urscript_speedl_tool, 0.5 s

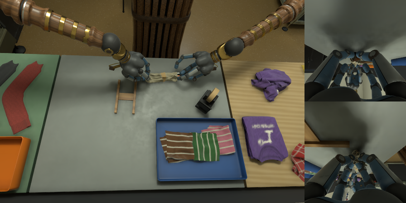R 12 767 454, 51 86 0, 61 -36 71, 3, tips 0 -9 180, 13 4 180, -2 13 177, -15 2 179. L 221 774 483, -70 71 -11, 60 50 -63, 48, tips 0 18 180, 17 0 178, 0 -50 179, -49 0 179. Base. Camera 800, 6 93 37, 100 -7 0

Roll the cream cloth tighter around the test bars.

speedl(in_tool([0.000, 0.000, 0.000, 0.00, 0.00, 0.00]), a=5) # right
rq_move(255) # right
set_thumb([0.000, 0.000, 0.000]) # right
set_index([0.000, 0.000, 0.000]) # right
set_middle([0.000, 0.000, 0.000]) # right
set_ring([0.000, 0.000, 0.000]) # right
speedl(in_tool([-0.005, -0.003, 0.007, 0.00, 0.00, 0.00]), a=5) # left
rq_move(194) # left
set_thumb([0.000, -0.002, -0.004]) # left
set_index([0.001, 0.001, 0.003]) # left
set_middle([0.000, 0.000, 0.000]) # left
set_ring([0.000, 0.000, 0.000]) # left
set_base([0.000, 0.000, 0.000])
